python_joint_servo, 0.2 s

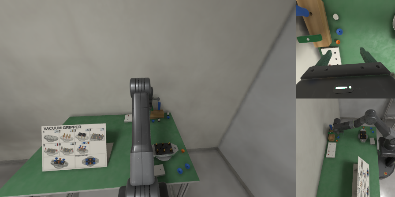R joints 1 54 56 0 70 89, 700 -80 1015, 0 0 -100, -100 0 0, 92. Torso joints 533. Base. Camera -77 -9 1601, 87 -7 -49, -8 -100 0
arm.servo_j([0.021, 0.939, 0.976, -0.001, 1.224, 1.548])
arm.gripper.move(0.092)
torso.move(0.533)
base.move(0.000, 0.000, 0.000)

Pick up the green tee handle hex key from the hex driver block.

arm.servo_j([0.020, 0.938, 0.977, -0.001, 1.224, 1.549])
base.move(0.000, -0.034, 0.001)
